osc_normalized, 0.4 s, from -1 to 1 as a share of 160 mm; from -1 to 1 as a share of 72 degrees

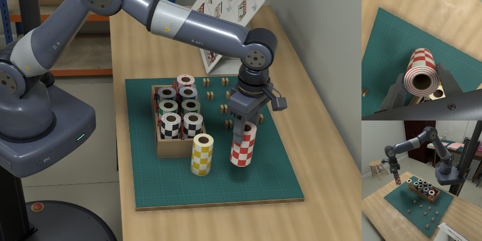R 601 212 1052, 1 0 -100, -2 -100 0, 49. Base. Camera 1031 -662 1861, -44 63 -63, 79 61 6

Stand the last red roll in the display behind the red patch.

[-0.484, 0.178, 0.254, 0.000, 0.000, 0.000, 0.16, 0.000, 0.000, 0.000]
